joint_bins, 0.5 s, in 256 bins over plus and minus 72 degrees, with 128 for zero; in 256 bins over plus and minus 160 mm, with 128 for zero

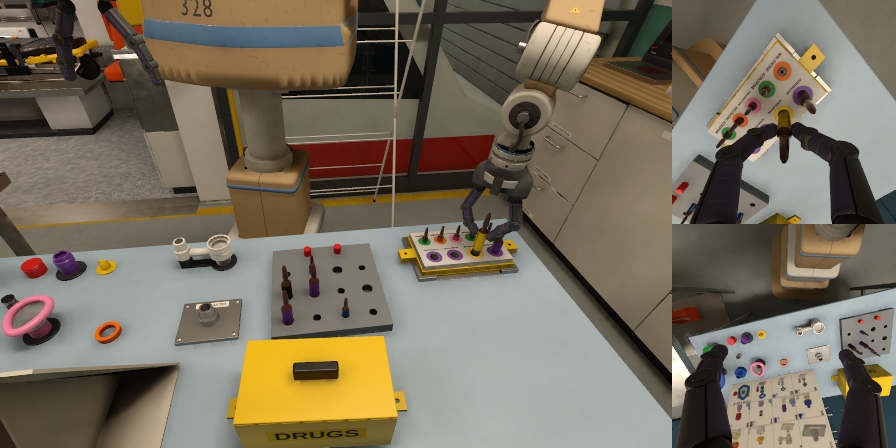R joints 130 17 -99 123 -71 33 108, 282 -130 347, 0 0 -100, 0 100 0, 126, tips 0 -74 146, 0 74 147. L joints 90 81 -118 107 -63 -8 -6, 255 501 87, 0 0 -100, 49 87 0, 12, tips 0 15 145, 0 -14 146. Torso joints 638. Base. Camera 787 295 505, -77 -11 -63, -15 99 1

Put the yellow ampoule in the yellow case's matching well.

128 128 128 128 128 128 128 255 128 128 128 128 128 128 125 126 127 126 132 127 128 0 128 128 128 128 128 128 128 128 128 128
